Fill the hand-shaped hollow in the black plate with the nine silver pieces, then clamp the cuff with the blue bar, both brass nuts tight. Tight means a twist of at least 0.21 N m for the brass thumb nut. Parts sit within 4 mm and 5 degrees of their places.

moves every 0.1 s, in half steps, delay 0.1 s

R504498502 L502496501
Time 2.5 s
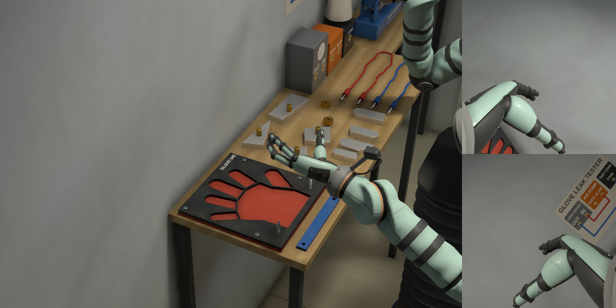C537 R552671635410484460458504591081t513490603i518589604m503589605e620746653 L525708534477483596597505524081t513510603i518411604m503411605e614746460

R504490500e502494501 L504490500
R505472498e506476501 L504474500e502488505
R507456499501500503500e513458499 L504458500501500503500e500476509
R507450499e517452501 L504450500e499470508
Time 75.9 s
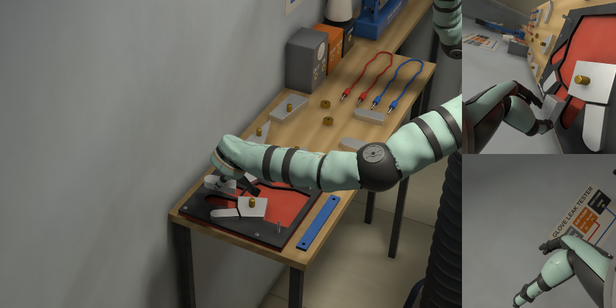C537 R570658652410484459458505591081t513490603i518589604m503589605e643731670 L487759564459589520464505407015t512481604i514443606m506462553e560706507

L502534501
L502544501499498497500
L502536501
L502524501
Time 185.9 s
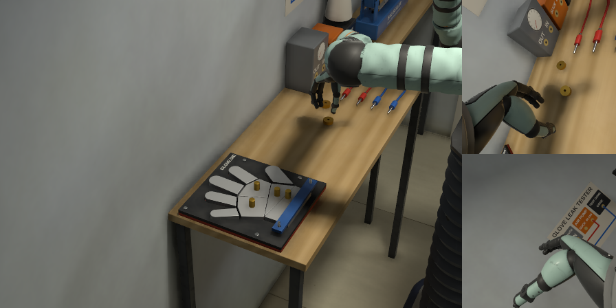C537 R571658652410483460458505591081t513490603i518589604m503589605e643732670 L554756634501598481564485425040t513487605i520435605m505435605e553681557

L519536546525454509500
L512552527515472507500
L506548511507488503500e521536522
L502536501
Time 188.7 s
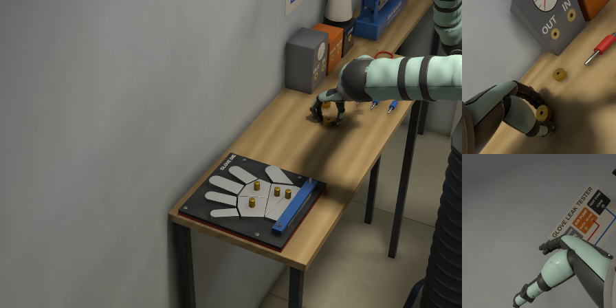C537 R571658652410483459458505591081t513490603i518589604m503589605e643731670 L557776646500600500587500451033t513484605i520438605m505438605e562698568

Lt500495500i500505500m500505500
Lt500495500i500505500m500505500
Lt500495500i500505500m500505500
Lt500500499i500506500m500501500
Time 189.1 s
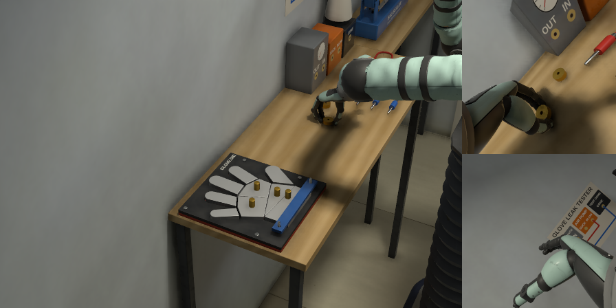C537 R571658652410483459458505591081t513490603i518589604m503589605e643731670 L557775646500600500587500451024t513480605i520443606m505443606e562698568

L501496498t500494498i500502499m500502498
L501486498t501488497i499503499m500504498
L503472499t501483496i499505498m500506498
L503458499t501485496
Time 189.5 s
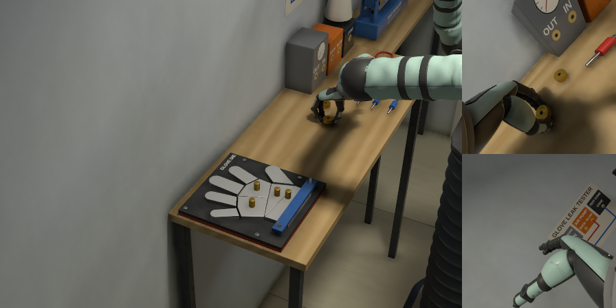C537 R571658652410483459458505591081t513490603i518589604m503589605e643731670 L557774646500600500587500451022t513478604i520445605m505444605e562697568

L501450498i499507498m500508498
L501452498t501487497e490468498
L501462498m499508497e493474501
L503478499
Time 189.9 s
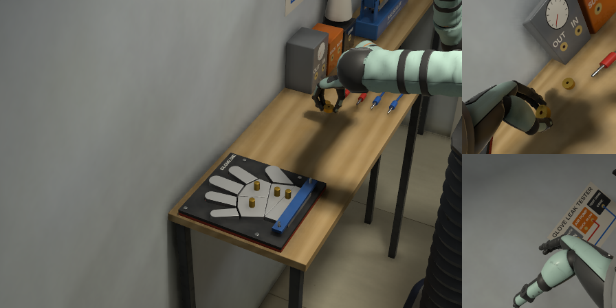C537 R571658652410483459458505591081t513490603i518589604m503589605e643731670 L557764646500600500587500451021t513478604i520445605m506444606e560691567

hold
hold
L501496498
L502492496
L499478488500498500500
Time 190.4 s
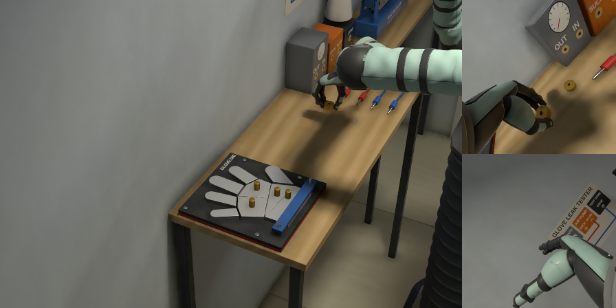C537 R571658652410483459458505591081t513490603i518589604m503589605e643731670 L557763646500600500587500451021t513478605i520445605m505444605e559690567

L495466476500494500500
L487470441500484500500
L478480409500474500500
L472492391500470500500e473480429
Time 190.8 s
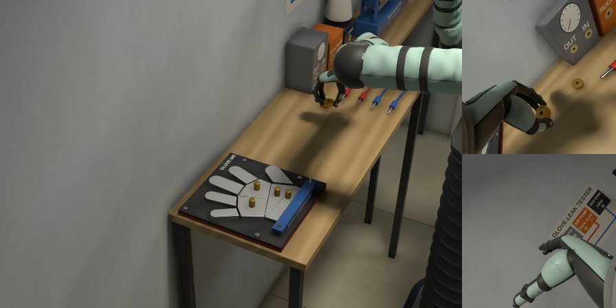C537 R571658652410483459458505591081t513490603i518589604m503589605e643732670 L556758639500600500590500456021t513478605i520445605m505444605e556686562

L471498384498468499500e477478428
L472498382498468499500
L472498382497466501500
L471498384497466501500
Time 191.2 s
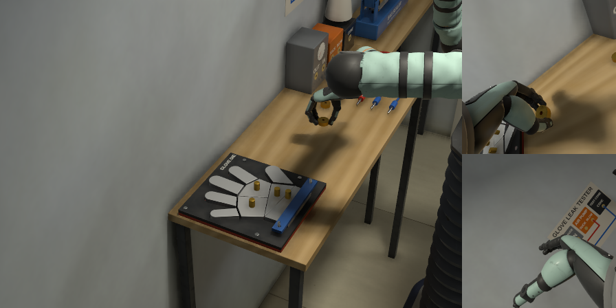C537 R571658652410483459458505591081t513490603i518589604m503589605e643731670 L549757615500600501598500478021t513478605i520445605m505444605e551682545

L471498384498468499500
L473500385498468499500
L472500391498468499500e506480428
L477506406498472499500e508486438
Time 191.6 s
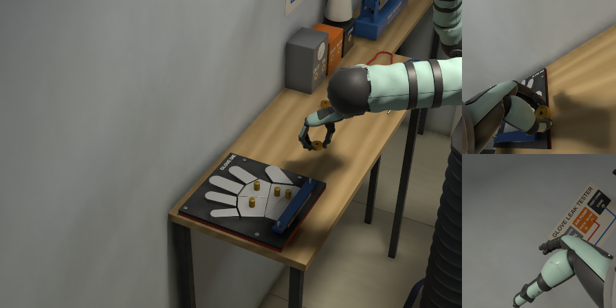C537 R571658652410483459458505591081t513490603i518589604m503589605e643731670 L543757590500600501600500502021t513478605i520445605m505444605e550679526

L483514426498478499500
L492522455497488501500
L497524481497496501500
L500514496
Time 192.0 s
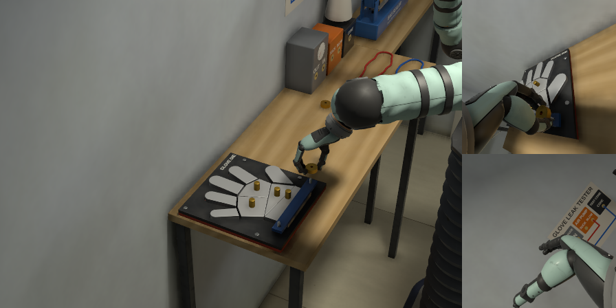C537 R571658652410483459458504591081t513490603i518589604m503589605e643731670 L539760574500600500598500518021t513478605i520445605m505444605e552678515

hold
hold
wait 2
L502498501
L504498502
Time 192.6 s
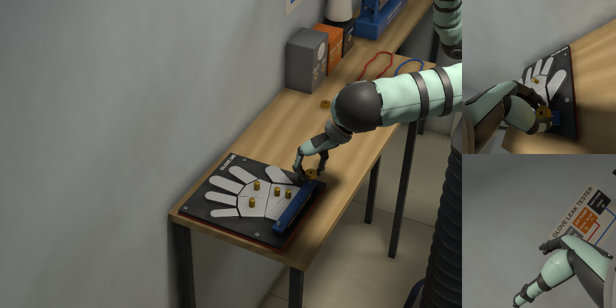C537 R571658652410483459458504591081t513490603i518589604m503589605e643731670 L538763573500600500598500518021t513478605i520445605m505444605e552679515

L504496502
hold
L502496501
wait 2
Le506528483
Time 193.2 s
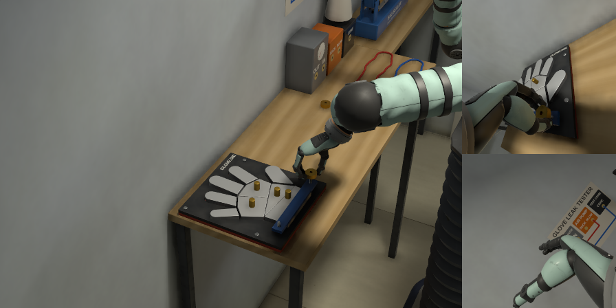C537 R571658652410483459458505591081t513490603i518589604m503589605e643731670 L538763574500600500598500518021t513478605i520445605m505444605e552679516

Le515558467
L503498499e521572463
Le524574467
Le528576471
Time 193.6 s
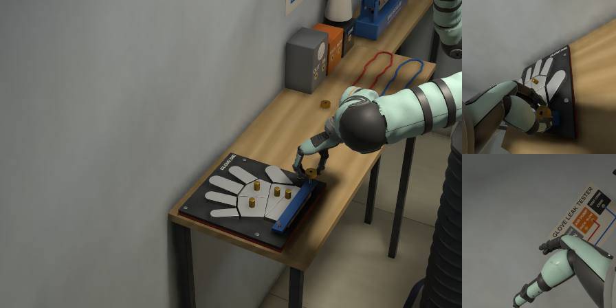C537 R571658652410483459458504591081t513490603i518589604m503589605e643731670 L538763574500600499598500518021t513478605i520445605m505444605e554689510

Le533580475
Le538582480
Le543584487
Le549586494
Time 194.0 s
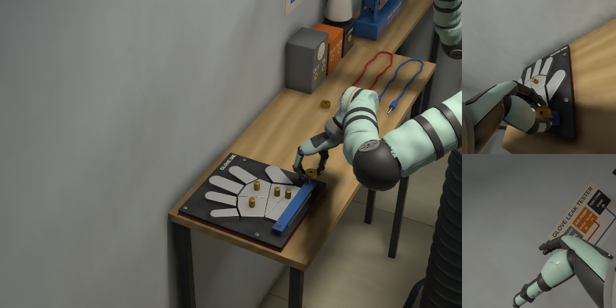C537 R570658652410484459458505591081t513490603i518589604m503589605e643732670 L538763574501600499598500518021t513478605i520445605m505444605e561706504

Le554586502
Le541562506
L502496501
hold
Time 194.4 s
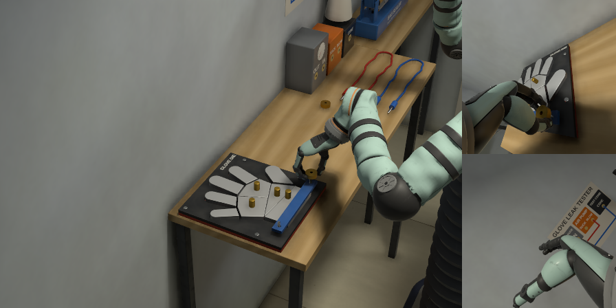C537 R571658652410483459458504591081t513490603i518589604m503589605e643731670 L538763574501600500598500518021t513478605i520445605m505444605e572723504

hold
hold
L504498500
hold
L503500499
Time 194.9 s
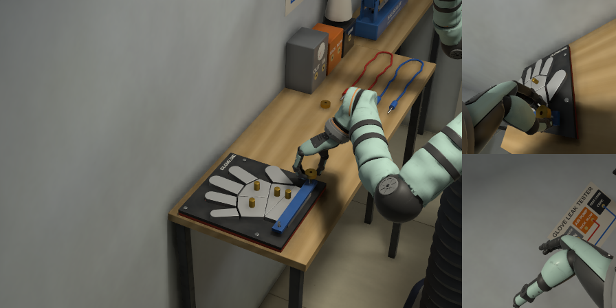C537 R570658652410483459458505591081t513490603i518589604m503589605e643731670 L538763574500600500598500518021t513478605i520445605m505444605e572723504

L502502501
L502502501
L502502501
L503504499
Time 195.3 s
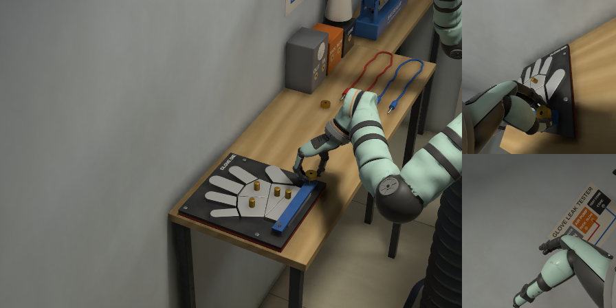C537 R571658652410483459458505591081t513490603i518589604m503589605e643731670 L538764574500600500598500518021t513478605i520445605m505444605e572723504

L503502499
L502500501
L502498501
hold
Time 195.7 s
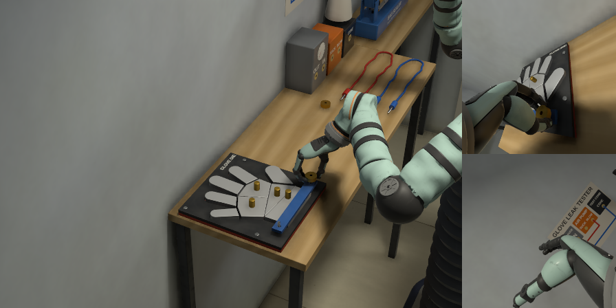C537 R571658652410483459458505591081t513490603i518589604m503589605e643731670 L538765574500600500598500518021t513478605i520445605m505444605e572724504

hold
L503498499
L503502499
L502502501
L502500501500508500500
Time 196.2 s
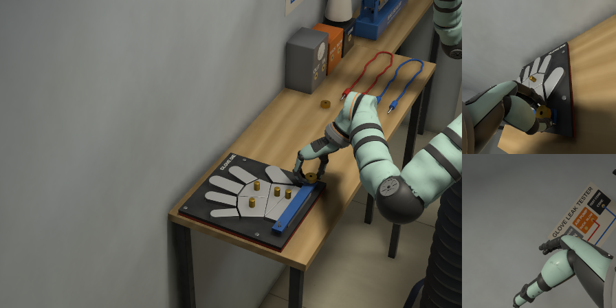C537 R571658652410483459458505591081t513490603i518589604m503589605e643731670 L538766574500600500598500518021t513478605i520445605m505444605e573724504

L502498501500548500500
L504498500500590500500
L504498500501612498500
L504498500501616498500
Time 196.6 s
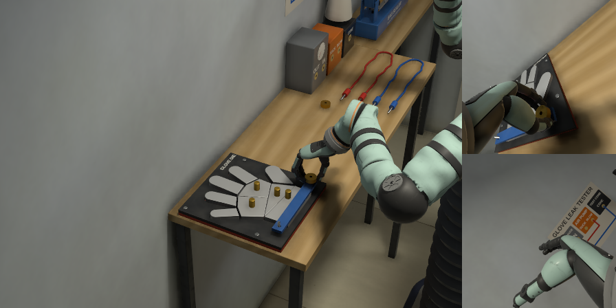C537 R571658652410483459458504591081t513490603i518589604m503589605e643731670 L539766574500600499596500473021t513478605i520445605m505444605e571716496

L505498498503614499500
L505498498503612499500e473406486
L503498499503600499500
L499496497503584499500
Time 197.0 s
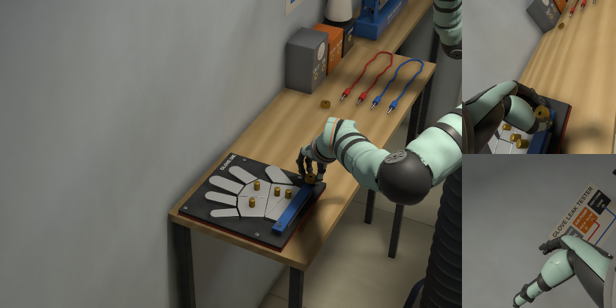C537 R570658652410484459458504591081t513490603i518589604m503589605e643732670 L539767574500600499543499410020t513477604i520446605m504444605e568697487

L499498497500580500500e484490521
L498498499500594500500t499487496
L500498500501610498500
L500498500502616496500t497488497m501507498
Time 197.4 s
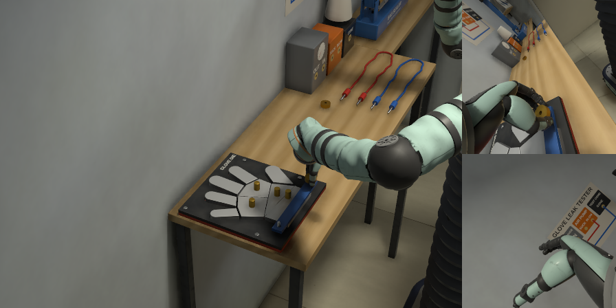C537 R571658652410483459458504591081t513490603i518589604m503589605e643731670 L539766573499600499477499403020t515477604i520445605m504444605e564693491

L500498500502616496500
L501496503501616498500
L501496503500616500500
L501498503499616502500e473500600
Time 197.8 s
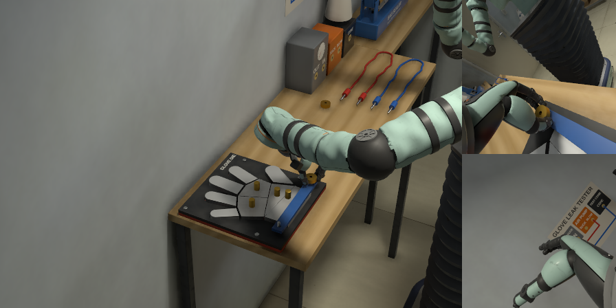C537 R570658652410484460458505591081t513490603i518589604m503589605e643731670 L539766573500600501411501455020t514477605i520446605m505444605e558699507

L503498503497616501500
L503496503497616501500
L503496503497618501500
L503498503497618501500
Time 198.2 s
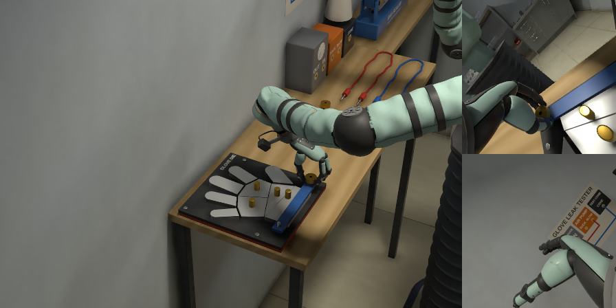C537 R570658652410484460458505591081t513490603i518589604m503589605e643731670 L538766573500600501408500539020t514478605i520446605m506444605e554699525

L503498503499616502500
L503496503500616500500e499500517
L503498503498616499500t497487496e498494505
L505498502497616501500
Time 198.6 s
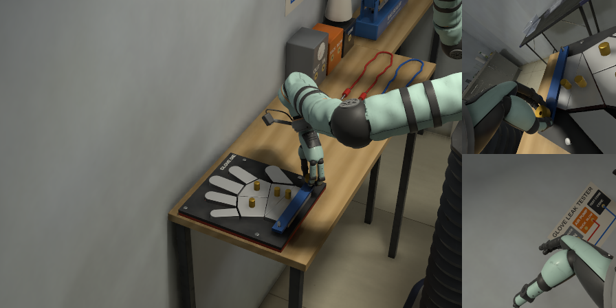C537 R571658652410483459458505591081t513490603i518589604m503589605e643731670 L538766573501600501471500596020t514478605i520446605m506444605e553699531

L505498502500616500500
L505498502500616500500e522546446
L506498501499608502500
L505496498499566502500
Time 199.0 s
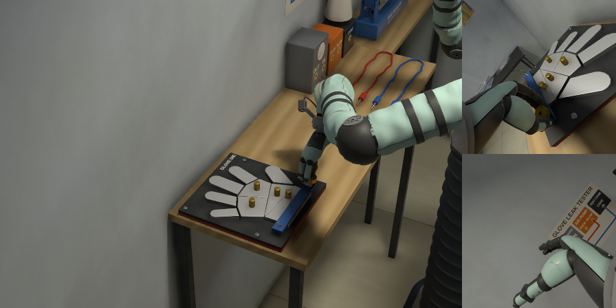C537 R570658652410483459458505591081t513490603i518589604m503589605e643731670 L538766574501600500554500584020t513477604i520446605m506443606e555704524

L505496498500524500500
hold
hold
Lt499490498i499504499m500506498
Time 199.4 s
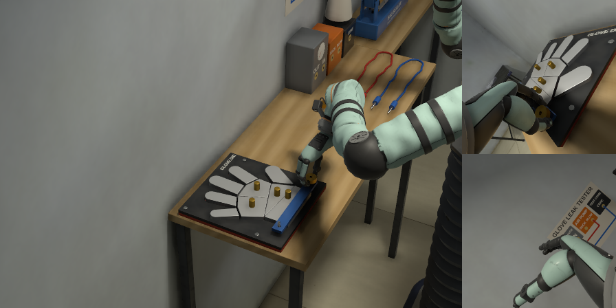C537 R570658652410483459458505591081t513490603i518589604m503589605e643731670 L538766574500600500570500572020t513477604i520446605m506443606e558709518

L505498498502498501500t499497499i500501499m500502499
L505496498502494501500t500501500i500499500m500499500
L505496498499484502500t500501500i500499500m500499500
L505496498500448500500t500502500i500498500m500498500
L504496500500412500500t499502500i500498500m500498500
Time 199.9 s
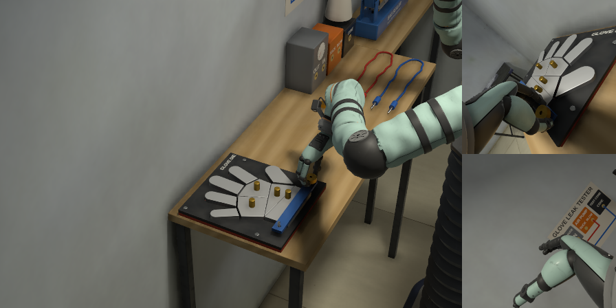C537 R571658652410483459458505591081t513490603i518589604m503589605e643731670 L538766574500600500565500576024t514479605i521444605m506442606e558708519

L502496501498396499500t499505500i499494500m500495500
L500496500498392499500i499493500
L502494501500390500500i499495500
L502494501500390500500i500499500
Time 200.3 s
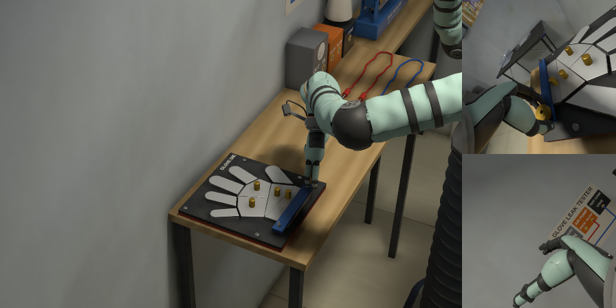C537 R570658652410483460458505591081t513490603i518589604m503589605e643731670 L539767573500600499498501600033t513483605i520438605m506438606e553698531

L501496498500392500500
L503496499500394500500
L503496499502394501500
L501496498502392501500
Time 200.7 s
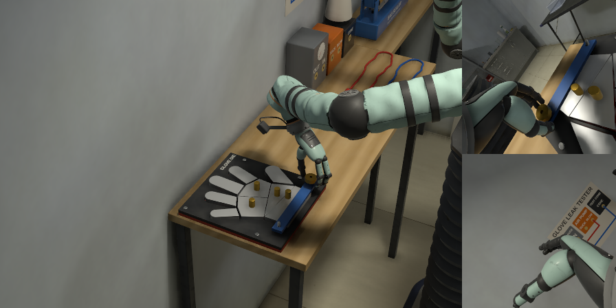C537 R571658652410483459458505591081t513490603i518589604m503589605e643731670 L539766574500600499425501566035t513485605i520437605m506437606e552695532

L501496498501392498500
L501498498503394499500
L503498499502394501500
L503496499500392500500
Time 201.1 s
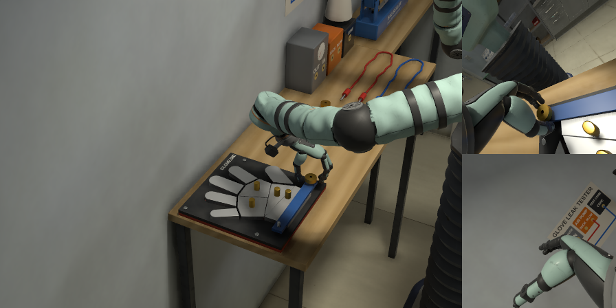C537 R570658652410483459458505591081t513490603i518589604m503589605e643731670 L538766574500600499400500490035t513485605i520437605m506437606e553695520

L503496497502392501500
L503498497502394501500e526482418
L503498499502394501500
L503498499501396503500
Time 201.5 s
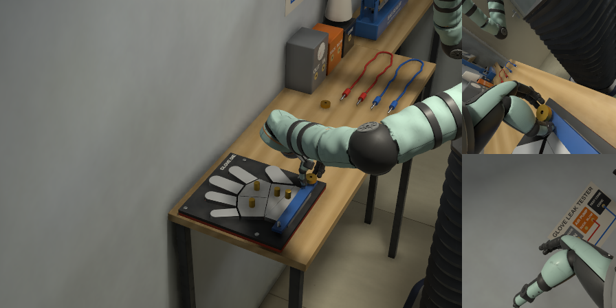C537 R571658652410483459458504591081t513490603i518589604m503589605e643731670 L538766573501600499440499420035t513485605i520437605m506437606e558693502

L503496499501412503500
L504496500504428502500
L506496501502436501500
L508496501502438501500e509498484
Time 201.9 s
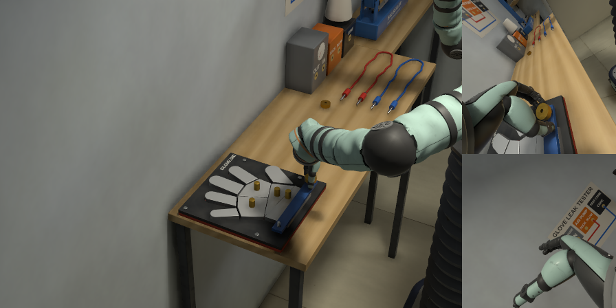C537 R571658652410483459458504591081t513490603i518589604m503589605e643732670 L538767573501600499504499400035t513485605i520437605m506437606e561685493

L509496504502434501500e525548474
L504496502502430501500e532572473
L500496500499420502500
L500498500499406502500
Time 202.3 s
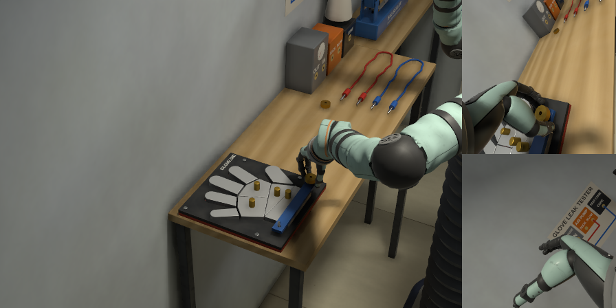C537 R570658652410483459458504591081t513490603i518589604m503589605e643731670 L539766574501600500550499414035t513485605i520437605m506437606e566691488

L498494499500420504500t500494500i500505500m500506500
L500494500500460504500
L502498501499492502500t500494500i500505500m500506500
L503498499497504501500t500495500i500505500m500506500
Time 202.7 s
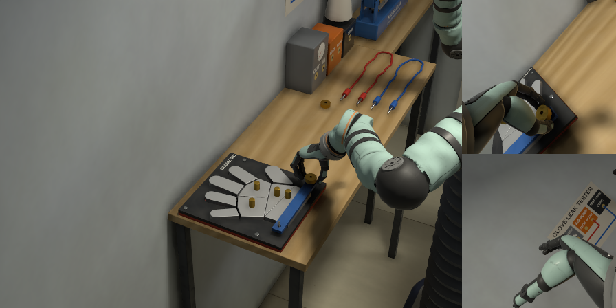C537 R570658652410483459458505591081t513490603i518589604m503589605e643731670 L539766574500600501587500450027t513481605i520441605m506441606e568702489

L503498499497508501500t500500499i500505500m500506500
L502498501500514500500i500505500m500501499
L503498499500538500500t500495499i500501499m499503498
L505498498498576499500t500488498i499502499m499505498
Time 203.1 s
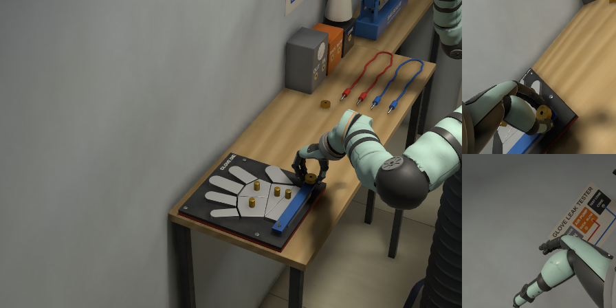C537 R570658652410483459458505591081t513490603i518589604m503589605e643731670 L538766574500600500583500445023t513480604i520445606m506444606e568701489

L507498499498594499500t501484496i499505498m499507497
L503496499501586498500i499507498m500508497e473432516
L500496500503574499500m500509497
L498496499500572500500t500488497e480478524
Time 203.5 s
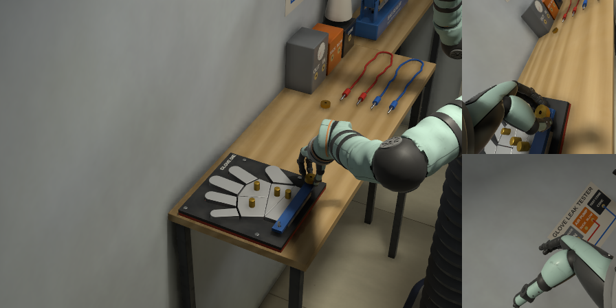C537 R570658652410483459458504591081t513490603i518589604m503589605e643731670 L539767573500600499537499407021t513477604i520444605m505443605e564689489

L500496500500580500500e494530517
L502496501501588498500
L502496501501598498500
L502496501501608498500
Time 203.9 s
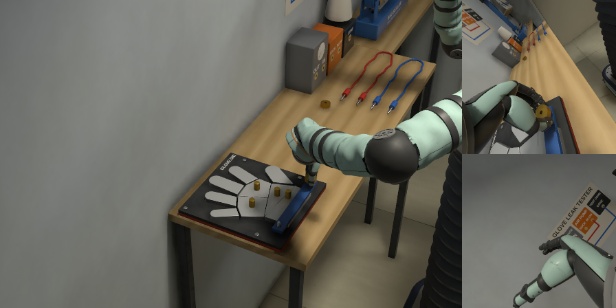C537 R571658652410483459458505591081t513490603i518589604m503589605e643731670 L539766573500600499479499402021t515477604i520444605m505444605e562691493

L501496503501612498500t497487496
L503496503500614500500
L504496502500614500500
L504496502498614499500e476502597
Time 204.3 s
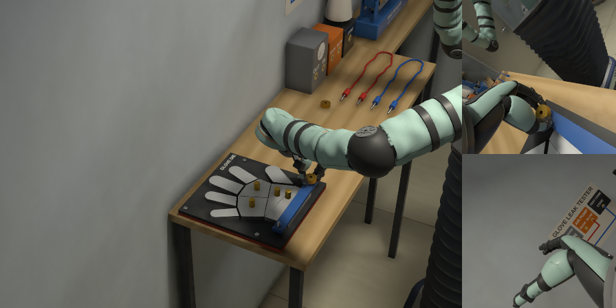C537 R570658652410484460458505591081t513490603i518589604m503589605e643731670 L539766573500600501414500450021t514478604i520444605m505444606e557698509

L503496503497614501500
L503496503497614501500
L503496503499616502500
L503496503499614502500e496492549
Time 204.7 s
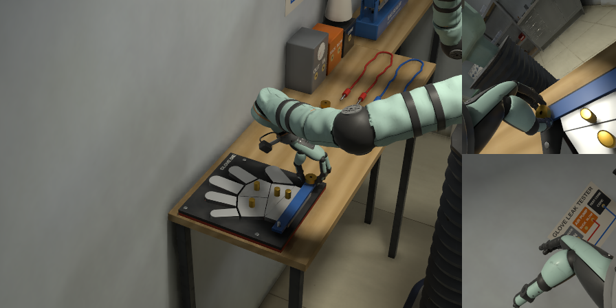C537 R570658652410484459458505591081t513490603i518589604m503589605e643731670 L538767573501600501405501532021t513478604i520445605m505444605e553698526

L504496502497614501500
L505496502497614501500
L504496502499616502500
L504496502499616502500e505512480
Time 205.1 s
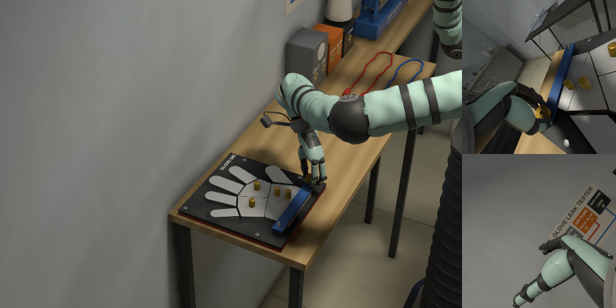C537 R570658652410483459458505591081t513490603i518589604m503589605e643731670 L538767573501600500462500593021t513478604i520445605m505444606e553698532

L504496502499614502500e506516468
L506496501500612500500
L504494500499580502500
L504496500501534503500
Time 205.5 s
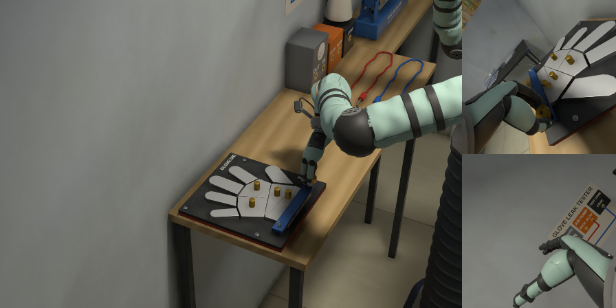C537 R571658652410483459458505591081t513490603i518589604m503589605e643732670 L538766573501600500546500589021t513478604i520445605m505444606e555702524

hold
Lt497487496
Lt497488497i499506499m500507498
Lt499495499i499503499m500503499
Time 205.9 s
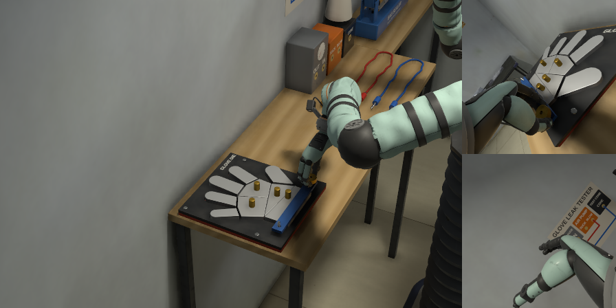C537 R570658652410483459458505591081t513490603i518589604m503589605e643731670 L538766574500600500559500581021t513478604i520445605m505444606e556704521

L504496500500498500500t501500500i500499500m500500499
L504496500500494500500t500501500m500499500
L503496499500490500500t500502500i500498500m500499500
L503498499500458500500t500502500i500498500m500498500
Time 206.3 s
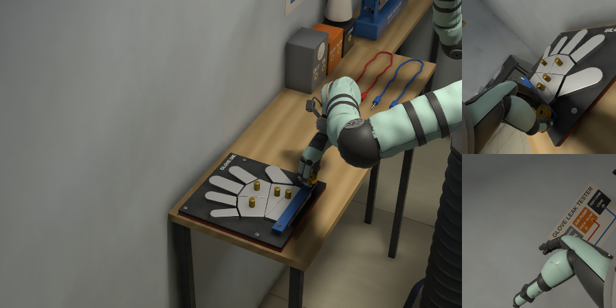C537 R570658652410483459458505591081t513490603i518589604m503589605e643731670 L539766573500600500557500582024t514479604i520443605m505443606e556704522

L502498501499416502500t500504500i500496500m500496500
L501496503499394502500t499505500i500495500m500494500
L501494503500388500500t499503500m500496500
L502494501500386500500
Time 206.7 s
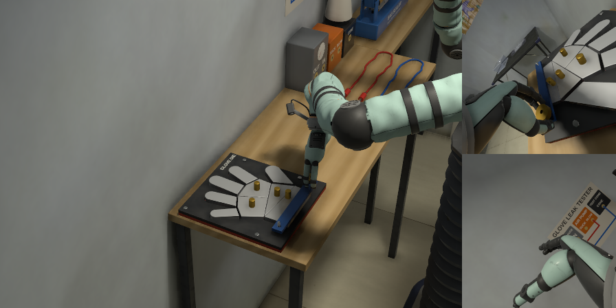C537 R571658652410483460458505591081t513490603i518589604m503589605e643731670 L539767573500600500507500600031t513483604i520439605m505439606e553698530

L501496498500386500500
L501496498500386500500
L503496497500386500500
L503496499502386501500
